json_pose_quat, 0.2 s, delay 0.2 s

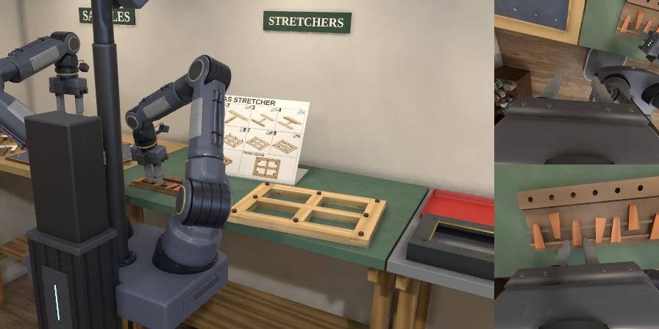R 323 170 39, 26 0 -97, 1 -100 1, 26. L 202 398 240, 0 0 -100, 12 -99 0, 59. Base. Camera -839 -816 560, 83 46 -30, 49 -87 2
{"right": {"position": [0.323, 0.170, 0.039], "rotation": [0.002, 0.992, 0.008, 0.129], "gripper": 0.026}, "left": {"position": [0.202, 0.398, 0.240], "rotation": [0.000, 0.998, 0.058, 0.000], "gripper": 0.059}, "base": [0.000, 0.000, 0.000]}

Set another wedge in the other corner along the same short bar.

{"right": {"position": [0.323, 0.169, 0.031], "rotation": [0.001, 0.992, 0.008, 0.130]}}
